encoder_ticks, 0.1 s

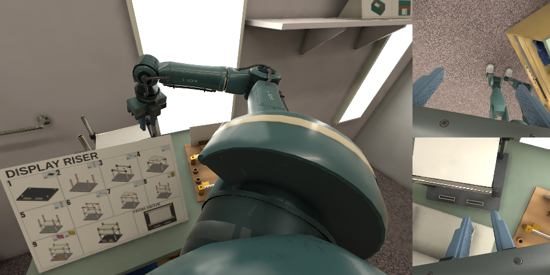R joints 88 80 -80 109 -101 83 44, 462 -418 251, 33 -7 -94, -25 -97 -1, 30. L joints 119 68 -107 107 -76 97 -142, 415 339 300, 0 0 -100, 0 -100 0, 110. Torso joints 481. Base. Head -64 38. Camera 67 -78 571, 34 -71 -62, -90 -44 0
3049,2957,1135,3290,898,2988,2551,30,3406,2820,834,3265,1178,3152,437,110,481,0,0,2048,1320,2484

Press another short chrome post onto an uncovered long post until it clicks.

3019,3090,1135,3354,916,2940,2486,30,3406,2820,834,3266,1177,3152,437,110,481,0,0,2048,1320,2484
